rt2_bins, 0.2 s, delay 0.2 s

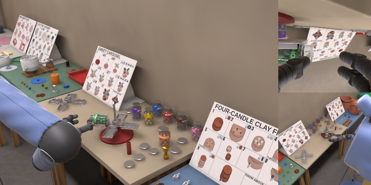R 585 -171 87, 79 61 -6, -62 79 0, 52, tips 0 -38 176, 15 37 178, -15 37 178. Base. Camera -6 -1582 899, 50 76 -41, 82 -57 -5

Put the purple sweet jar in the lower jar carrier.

0 142 123 154 116 143 129 168 128 128 128 128 128 128 128 128 128 128 128 128
